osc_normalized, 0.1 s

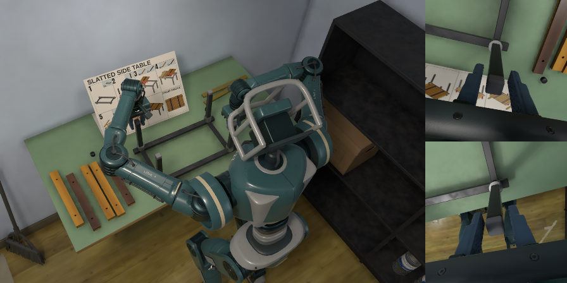R 341 -119 210, 0 0 -100, -5 -100 0, 36. L 544 214 208, 0 0 -100, 5 100 0, 36. Base. Camera -361 558 1416, 45 -37 -81, -55 -83 7

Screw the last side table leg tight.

[0.001, -0.002, 0.006, 0.000, 0.000, 0.000, 0.35, 0.000, 0.001, 0.006, 0.000, 0.000, 0.000, 0.35, 0.000, 0.000, 0.000]
